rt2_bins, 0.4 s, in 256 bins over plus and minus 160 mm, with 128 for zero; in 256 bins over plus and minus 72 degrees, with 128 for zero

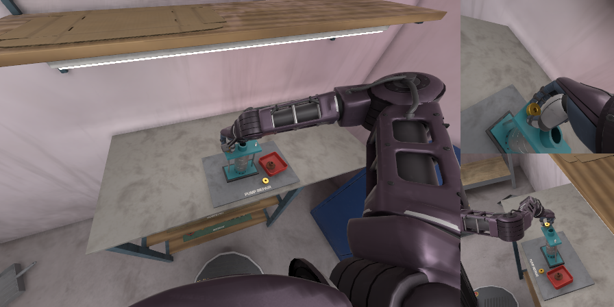R 492 -48 1093, 0 0 -100, 90 43 0, 19, tips 11 22 104, 20 53 106, 5 55 106, -8 34 50, -18 33 45. Base. Head -7 52. Camera 128 -12 1525, 62 -7 -78, -12 -99 0

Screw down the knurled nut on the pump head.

0 128 128 128 128 128 50 240 129 128 128 128 127 128 128 128 128 128 128 127 128 129 128 128 128 128 128 128
